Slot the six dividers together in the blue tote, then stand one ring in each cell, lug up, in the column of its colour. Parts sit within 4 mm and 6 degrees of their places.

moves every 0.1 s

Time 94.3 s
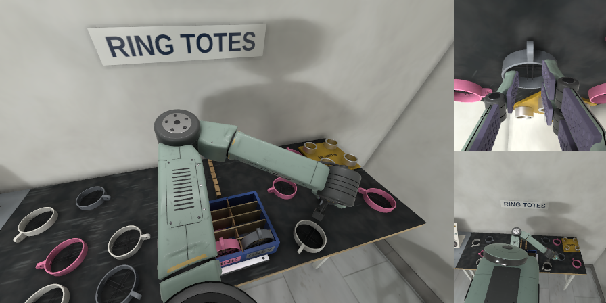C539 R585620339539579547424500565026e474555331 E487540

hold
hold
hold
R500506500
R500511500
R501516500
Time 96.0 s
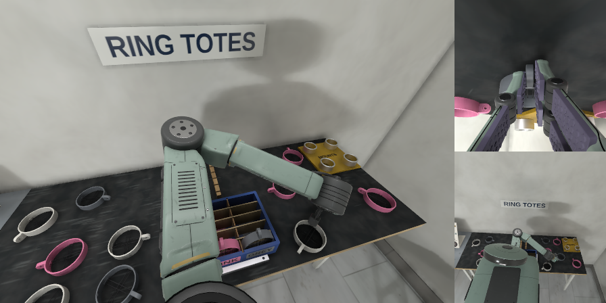C539 R585629340540579547424500565010e475560332 E487540

hold
hold
hold
hold
R500495499e498501500
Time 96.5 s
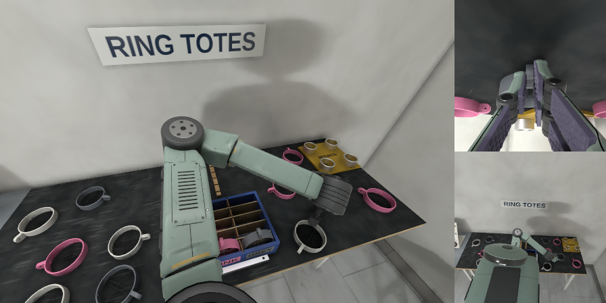C539 R585629340540579547424500565007e475560332 E487540

R500485500
R495473499497498502500
R486461496493494505500
R476455493488491509500
R468451490483488512500e491486493
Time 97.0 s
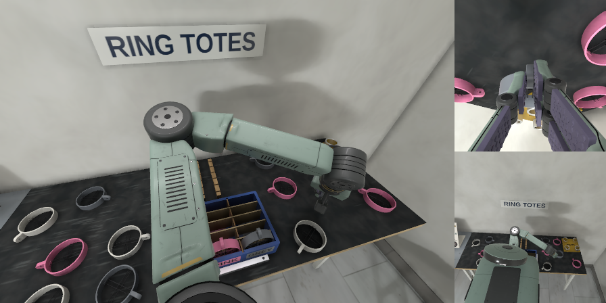C539 R577610337528588539418501557007e472550328 E487540

R463452487478486513500e492496496
R459457486475485513500e492492494
R457459485473484512500
R457464484473483511500
R456468484471483510500
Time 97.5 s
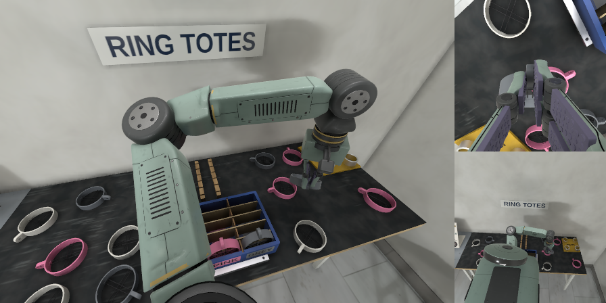C539 R555588329504600498405504530007e466546325 E487540

R456473484471483508500e479496489
R457479485471483506500e474499487
R457483485470483504500e470508488
R459489486471483502500e467517488
R459493486471483501500e463522485
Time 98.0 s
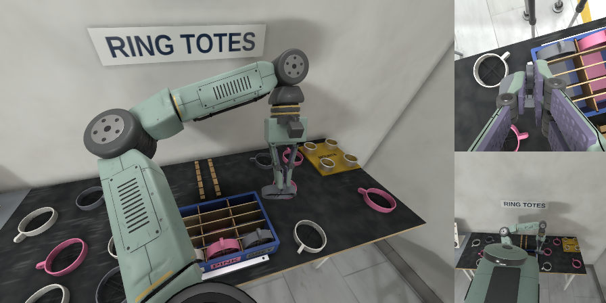C539 R533578320507585448400506497007e451548318 E487540

R461495487473484499500e463524482
R467498489476486498500e466524481
R474500491481489498500
R483500494487493498500
R490500496492496499500
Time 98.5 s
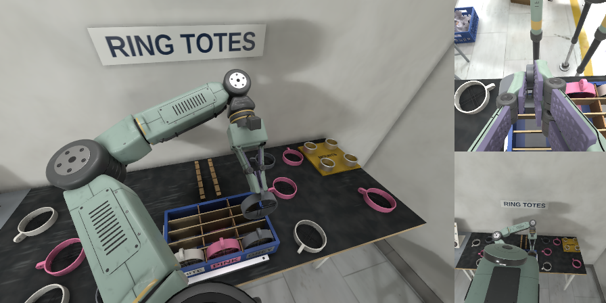C539 R519577315523562425404505474007e435560309 E487540

hold
hold
hold
hold
R500512500
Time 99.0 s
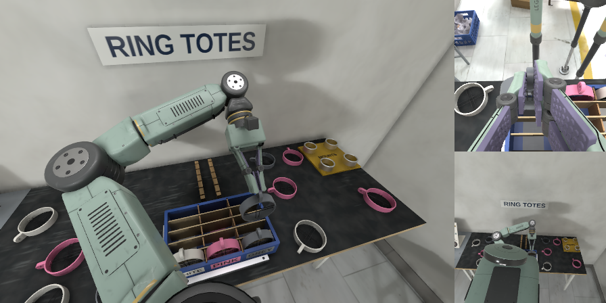C539 R519577315523561425404505474007e434560308 E487540

R500524500
R500534500499501500500e496516500
R499539499
R500537499
R500534500
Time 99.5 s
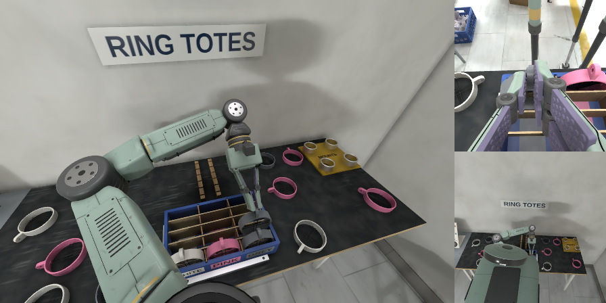C539 R519596315523561424403504475007e433570308 E487540

R500528501
R500524500e498510499
R500518500
R500513500
hold
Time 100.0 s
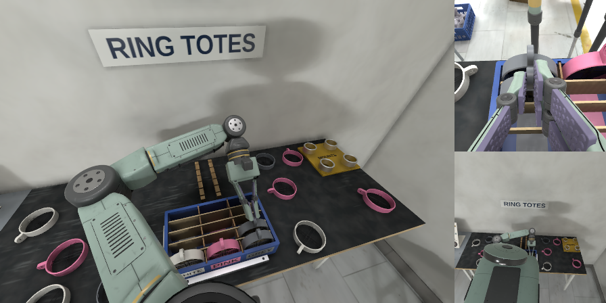C539 R519607315523560423403505475007e432577309 E487540

R500504500
hold
hold
hold
hold
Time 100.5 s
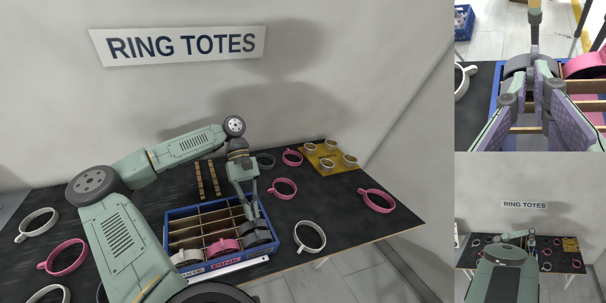C539 R519607315523560423403505475007e432577309 E487540

hold
hold
hold
hold
R500500500500500500500
hold
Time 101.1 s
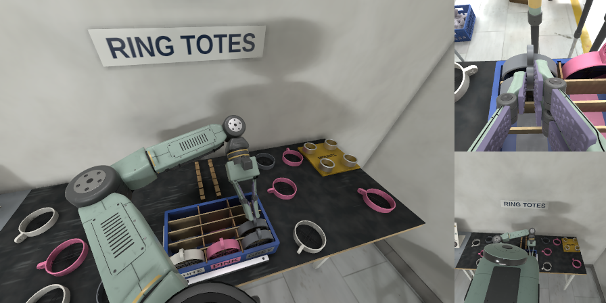C539 R519607315523560423403505475007e432578309 E487540

R500500500
hold
R500500500500500500518
hold
hold
hold
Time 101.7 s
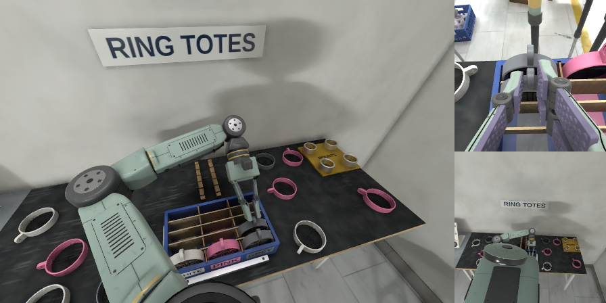C539 R519607315523560423403505475019e432578308 E487540

hold
hold
R500498500
R500491500501500501500
R503482501
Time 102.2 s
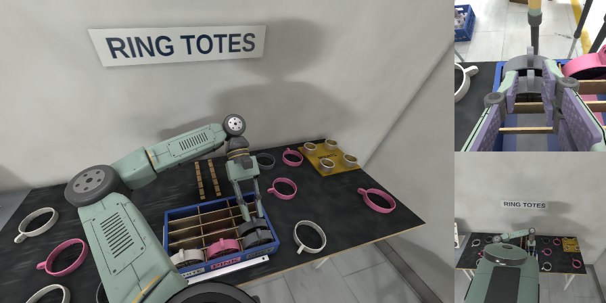C539 R519605315523560424403504475026e432576308 E487540

R512474504501499501500
R525475509502497501500e515480513
R541487515503494501500e525484521
R551501518503493501500e531492525
R556509520503492501500e535496526
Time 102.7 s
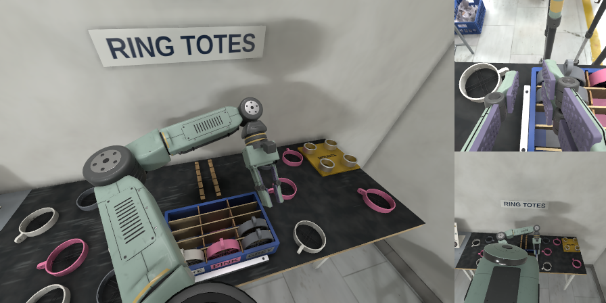C539 R534597321526564428405503468026e443569317 E487540

R557512521503491501500e536496524
R556512521503491501500
R557512521504491502500
R558512521504491502500
R556512520504492501500e543495516
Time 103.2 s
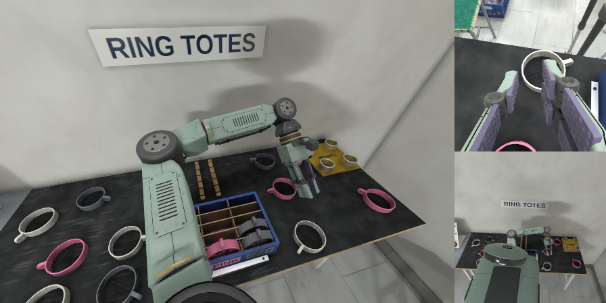C539 R562602331533568435410502456026e464567330 E487540

R556512521504492502500
R556512521504491502500
R556512521503491502500
R557513521503491502500
R556513521504491502500
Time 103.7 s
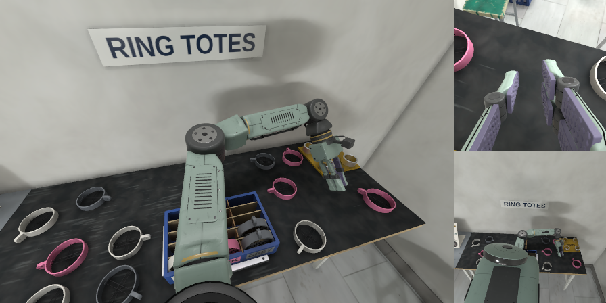C539 R595608344539574445418501443026e491567336 E487540

R557513521504491502500e553500500
R555514521503491503500e556501496
R552515520503492503500e557505493
R544518517503493502500e548507491
R532518513502494501500
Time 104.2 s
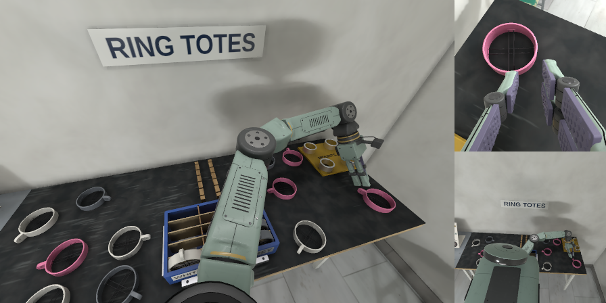C539 R621614354542578453426499433026e520569334 E487540

R519516508
R509513504501498500500
R503507502
hold
R500501500501500500500
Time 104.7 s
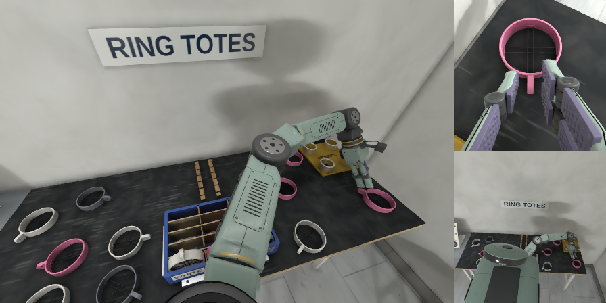C539 R628620357544578456429500430026e527572333 E487540

hold
hold
R499505501
R499511500
R499516500
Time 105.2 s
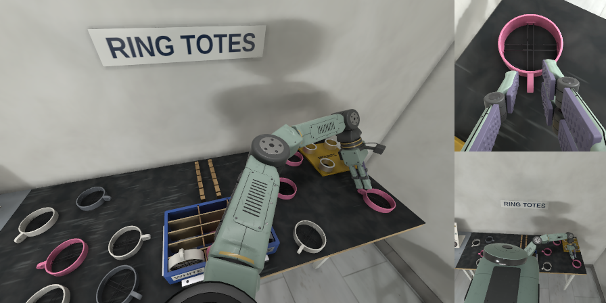C539 R628623357543579456429500430026e526573333 E487540

R500517500
R500514501
R500511500500501500500
hold
hold
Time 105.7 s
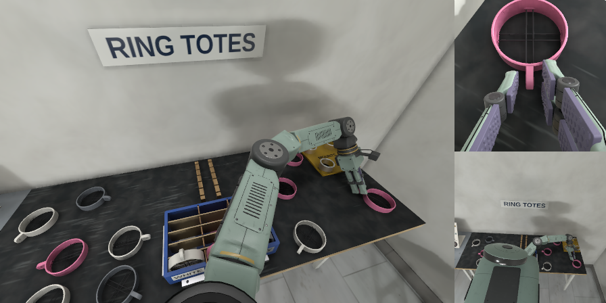C539 R628630357543579456428500430026e527576333 E487540

hold
R500500500
R500500500500500500474
hold
R500500500
hold
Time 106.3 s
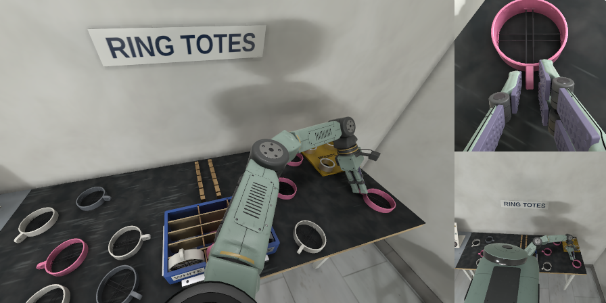C539 R628629357543579456428500430015e527576333 E487540

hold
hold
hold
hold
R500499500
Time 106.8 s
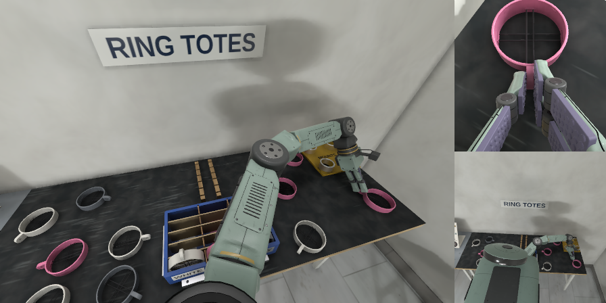C539 R628629357543579456428500430008e527576333 E487540

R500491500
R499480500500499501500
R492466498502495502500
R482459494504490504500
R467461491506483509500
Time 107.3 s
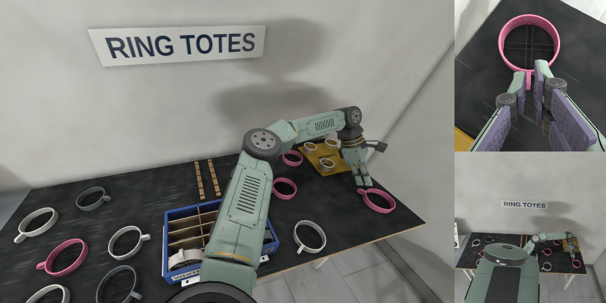C539 R625619356543581460432500426008e518566334 E487540

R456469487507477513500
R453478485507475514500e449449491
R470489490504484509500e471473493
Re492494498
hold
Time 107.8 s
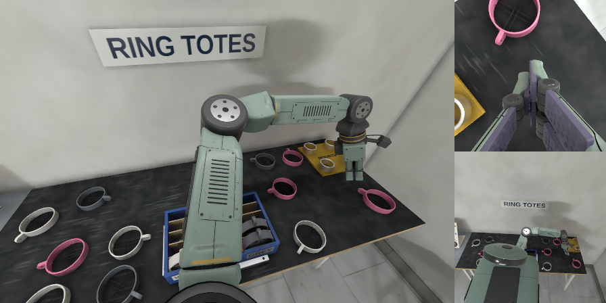C539 R607607350537591484461499408000e499547332 E487540

hold
hold
R506505502500504499526
R515511506499510498500
R525517510498517497500
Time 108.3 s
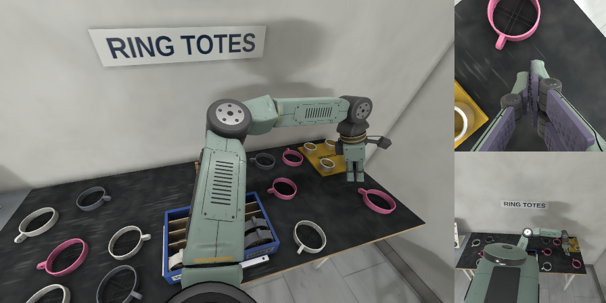C539 R609608351537591481457499410001e503551333 E487540

R533522512498522496500
R534524512498523496500
R530522511498520496500
R522517508499515497500
R514511505499510498500
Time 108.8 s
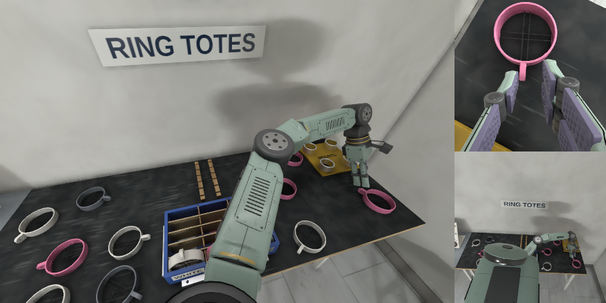C539 R626620357532587463425499434026e530569331 E487540

R507504503500505499500
hold
hold
hold
R500505500
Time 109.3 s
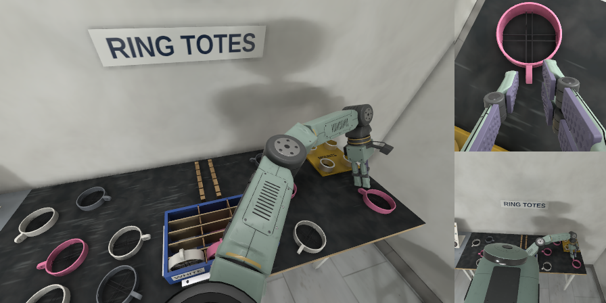C539 R628621358532587461422500437026e535570330 E487540

R500511500
R500516501
R501518501
R501515500
R500510499
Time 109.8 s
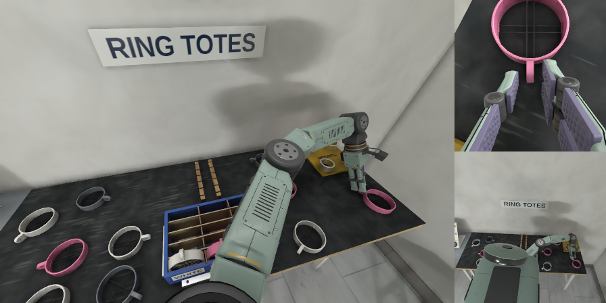C539 R628628358532587461422500437026e535574330 E487540

R500505500
hold
R500500500
hold
R500500500500500500474
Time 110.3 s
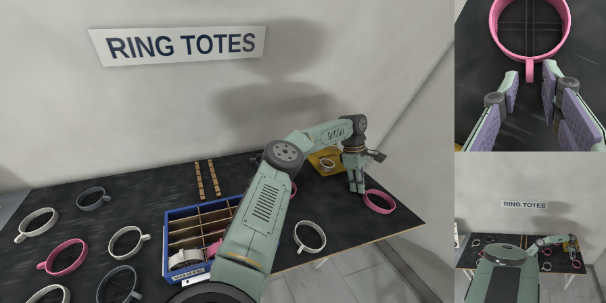C539 R628630358532587461422500437026e534575330 E487540

hold
hold
hold
hold
hold
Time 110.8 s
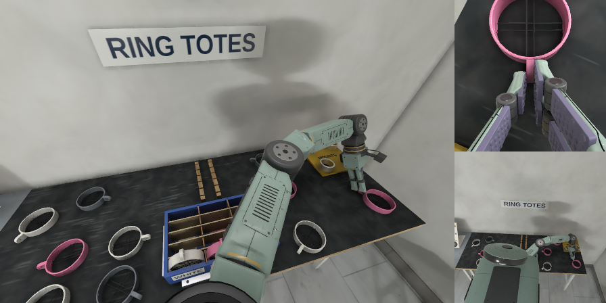C539 R628630358532587461422500437008e534575330 E487540

hold
hold
R500498500
R500490500
R499479500500499500500
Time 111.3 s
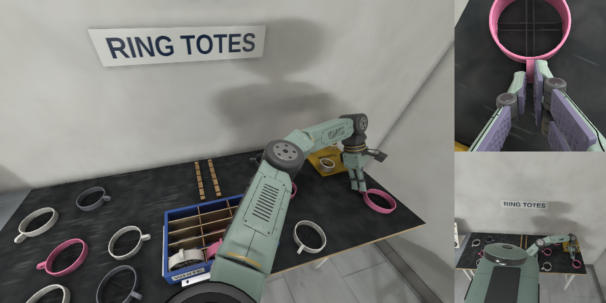C539 R628628358532587461422500437007e534574330 E487540

R491467497502495502500
R481458494505490505500
R468461490507483508500
R457469487508477511500
R450477484507473514500
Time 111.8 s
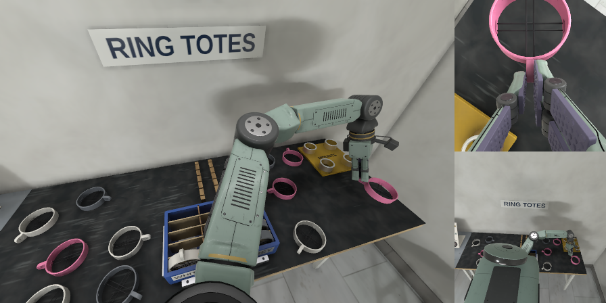C539 R615610354529593479441500420007e514555333 E487540

R448481483506472515500e457463493
R447482483505471517500e465480495
R448482483503471518500e474491497
R449482483501472518500e480497499
R448482483500471518500e482503501
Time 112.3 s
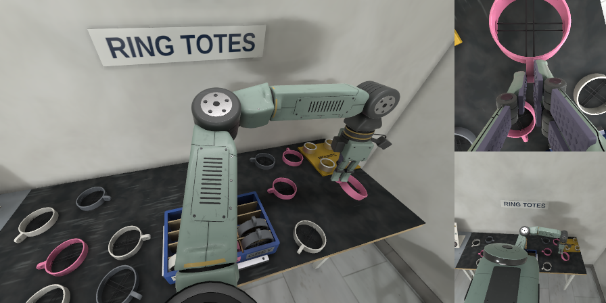C539 R587599344506600497490497400007e495543330 E487540

R448482483498471518500e484502500
R448482483496471518500e484491495
R448481482494471518500
R447481480492470518500
R448481481490470516500
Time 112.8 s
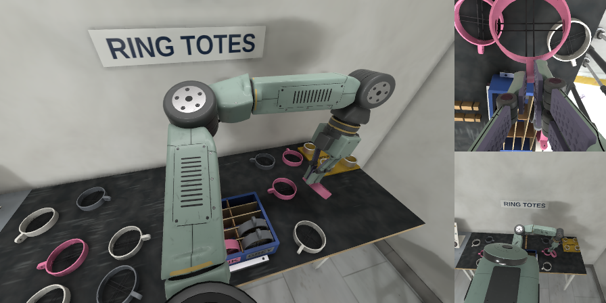C539 R559590334479597485544496411007e484538326 E487540

R448480481488470515500
R449480481487470513500e466501491
R450481481486470512500e461506490
R450481481484471510500
R449480481483470509500
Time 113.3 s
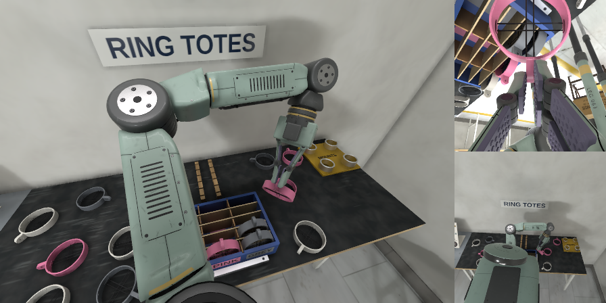C539 R532580323476583450586494449007e463535318 E487540

R449479481482470507500
R450480481482470505500e454489458
R451482482482471503500e457487452
R452486482482471502500e460489449
R457497485484474500500e459507457
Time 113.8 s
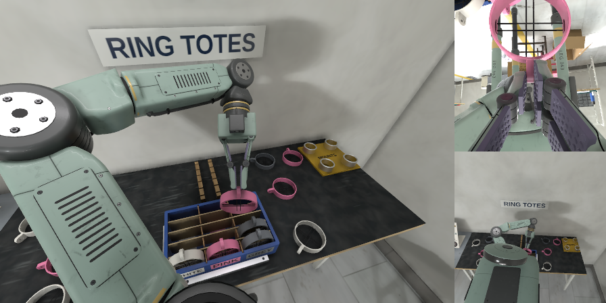C539 R505571312507561421600495505007e439530294 E487540

R466508489487479498500e460529472
R478514493491487498500e467538486
R491515497496495499500e481533499
R498510500e492519503
Re497507502
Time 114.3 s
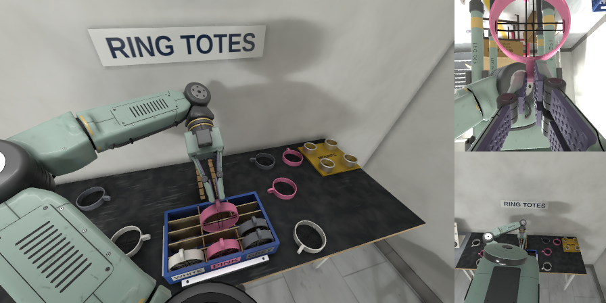C539 R495576308526550417596495527007e425544287 E487540

hold
hold
R501512500
R500524500
R500534501
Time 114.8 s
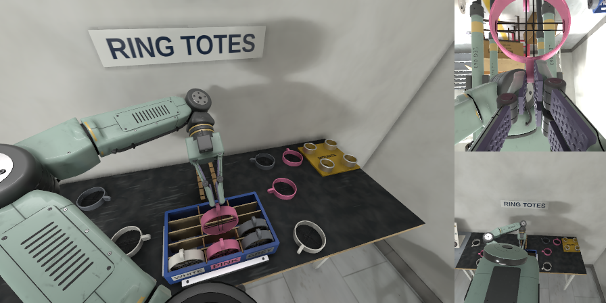C539 R495582308525550417596495526007e424547288 E487540

R500539501
R501539500
R500534500
R500528500
R500524500
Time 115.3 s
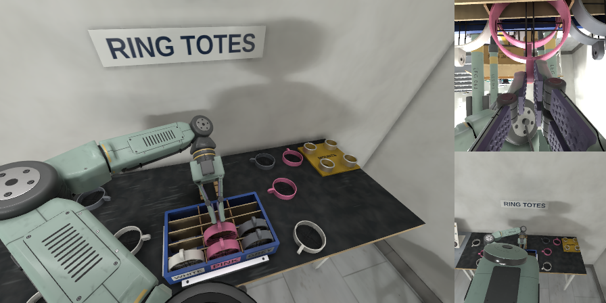C539 R495599308525549417596495526007e422558291 E487540

R500518500
R500513500
R500507500
hold
hold
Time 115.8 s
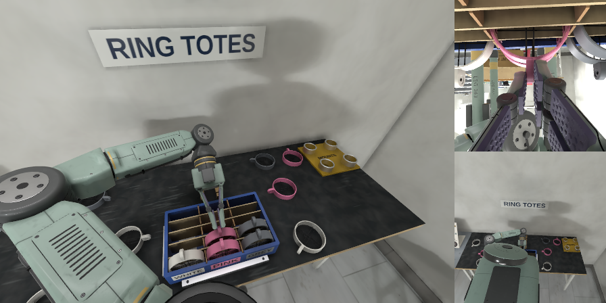C539 R495607308525550417596495526007e422561291 E487540

R500500500500500500500
hold
hold
hold
R500500500500500500519
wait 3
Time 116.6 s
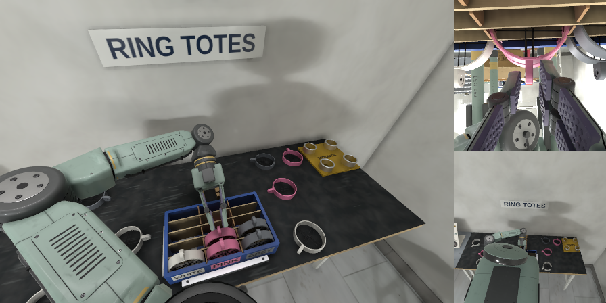C539 R495606308525549417596495526024e422561291 E487540

hold
hold
R500497500
R500489500
R497479502502499500500
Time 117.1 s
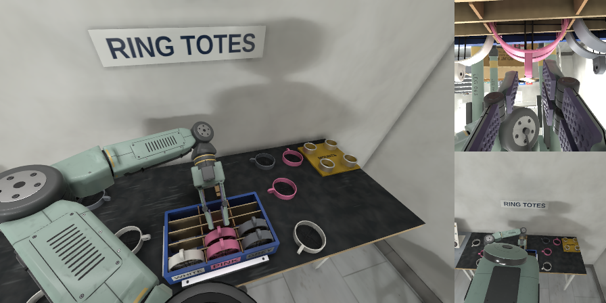C539 R495603308525550417596495526026e422560291 E487540

R490470504505496501500
R479471508510492503500
R465483513516487505500
R455496517520483508500
R451504519522481510500
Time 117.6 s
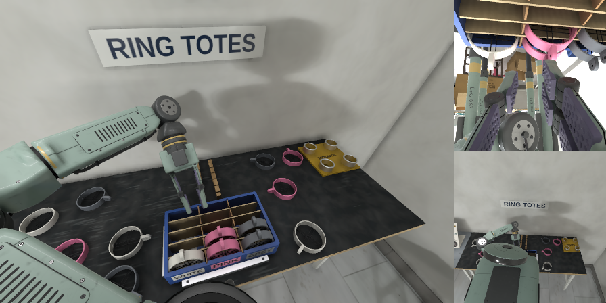C539 R478594314535572441589494546026e417549273 E487540

R450507519522481512500
R449509520521481514500
R449511520520481516500
R449513520519481517500e499496462
R449514519517480518500e497506469
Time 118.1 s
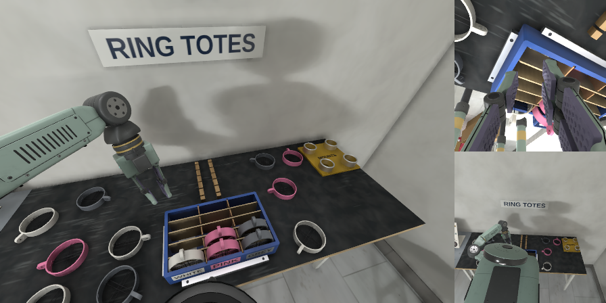C539 R450600325524596484568494573026e415545248 E487540

R449515519516480520500e496511476
R450516519514480521500e496512483
R449517519513480522500e499504489
R450518518511481523500e500501496
R450520518509481524500e498506504
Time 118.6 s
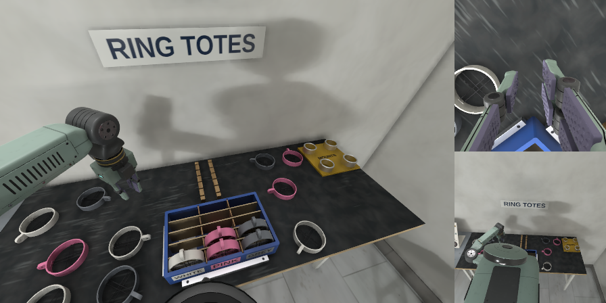C539 R422608334485599509539497592026e413549240 E487540

R452521518507480523500e498504513
R452521517506480523500e500498521
R454520516504482523500
R460518515502484521500
R468515512501486517500
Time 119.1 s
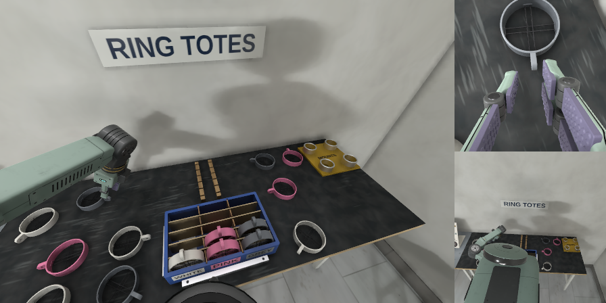C539 R398618342447584504507500600026e413549251 E487540

R478511508501490513500
R488507505500495508500
R495504503500498504500
hold
hold
hold
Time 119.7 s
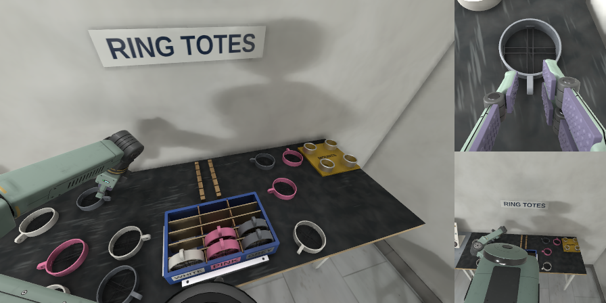C539 R393621343438579500499500600026e413550258 E487540

hold
R501506500e500507500
R501511500
R501516500
R500516500
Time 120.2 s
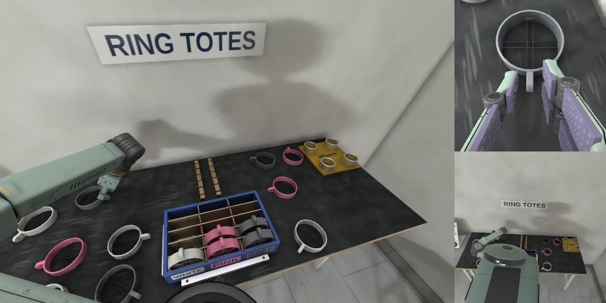C539 R393624343438579499499500600026e413551258 E487540

R500516500
R501511501
hold
R500501500
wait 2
R500500500500500500474
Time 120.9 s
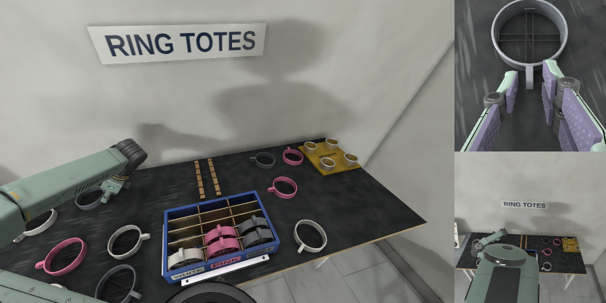C539 R393628344438579500499500600026e412554259 E487540

hold
hold
hold
hold
hold
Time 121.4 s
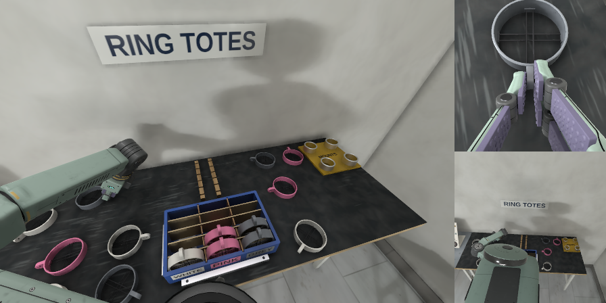C539 R393628344438579500499500600008e412554259 E487540

hold
hold
R500499500
R500491500
R501481500500501499500
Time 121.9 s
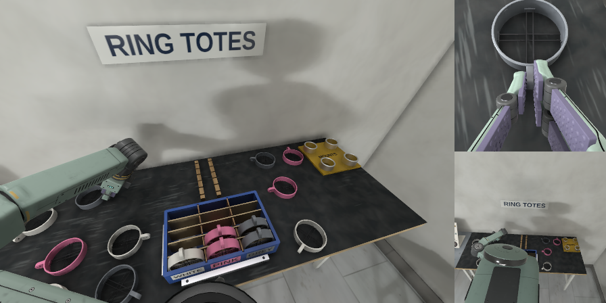C539 R393628344438579500499500600007e413553259 E487540

R507469499500503497500e501493488
R516460498500505494500e499497483
R529460495499509490500e500494480
R540463493499513485500
R549469492498515482500
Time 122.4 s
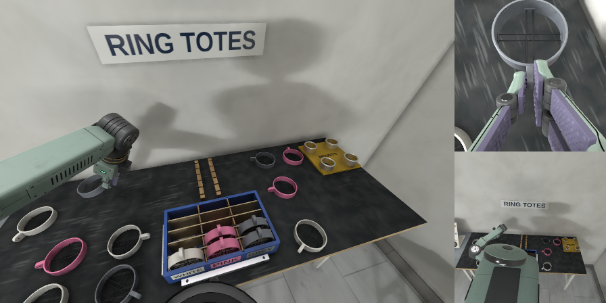C539 R405607342451587507513499599007e413549250 E487540

R554474492496517481500
R557478491494518480500
R558479491493518479500
R558480490492518479500
R558482490491518480500e501499514
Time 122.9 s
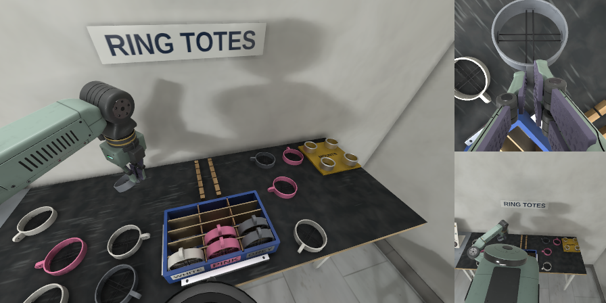C539 R435595337488599508544498590007e413549248 E487540

R559483490489518481500
R559483490488519481500
R560484490486519481500
R559485490485518482500
R559486489484518484500
